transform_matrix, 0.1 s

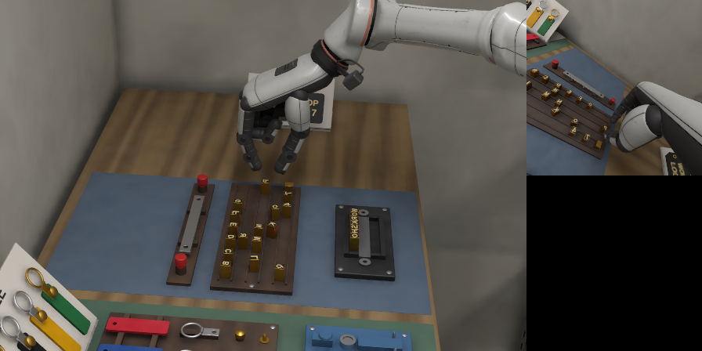R 666 -225 67, 4 3 -100, 95 31 5, 6, tips 22 47 177, 22 87 178, 9 62 105, -14 57 94, -30 55 85. Base. Camera 170 947 799, 34 -79 -51, -91 -41 3
matrix: -0.308 0.951 0.040 0.666 0.951 0.307 0.029 -0.225 0.015 0.047 -0.999 0.067; gripper: 0.006; thumb: 0.022 0.047 0.177; index: 0.022 0.087 0.178; middle: 0.009 0.062 0.105; ring: -0.014 0.057 0.094; little: -0.030 0.055 0.085
base: 0.000 0.000 0.000

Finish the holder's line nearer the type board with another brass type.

matrix: -0.304 0.951 0.054 0.671 0.953 0.304 0.024 -0.227 0.007 0.059 -0.998 0.061; gripper: 0.007; index: 0.022 0.086 0.178; middle: 0.009 0.062 0.106; ring: -0.014 0.058 0.094; little: -0.030 0.056 0.084
